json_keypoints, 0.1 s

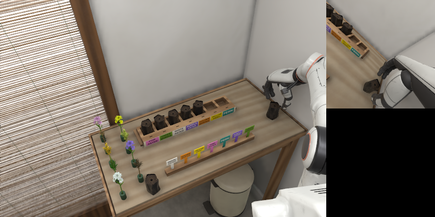R 582 -341 128, 1 -16 -99, 100 7 0, 65, tips 21 23 177, 34 110 178, 9 109 178, -14 57 94, -30 56 85. Base. Camera -79 356 918, 70 -19 -68, -33 -94 -8
{"arm": {"points": [580.8, -321.6, 246.0, 539.6, -344.1, 127.6, 624.4, -337.9, 127.5], "thumb": [21.3, 23.3, 176.8], "index": [33.9, 109.6, 178.3], "middle": [8.9, 109.4, 178.2], "ring": [-13.8, 56.9, 93.9], "little": [-30.3, 55.6, 84.7]}, "base": [0.0, 0.0, 0.000]}

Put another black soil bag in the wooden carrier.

{"arm": {"points": [580.3, -323.1, 230.7, 538.7, -346.3, 112.7, 623.3, -340.3, 112.2], "thumb": [21.4, 23.0, 176.8], "index": [33.9, 109.7, 178.2], "middle": [8.9, 109.5, 178.2], "ring": [-13.9, 57.5, 93.3], "little": [-29.6, 54.9, 84.1]}, "base": [0.0, 0.1, 0.000]}
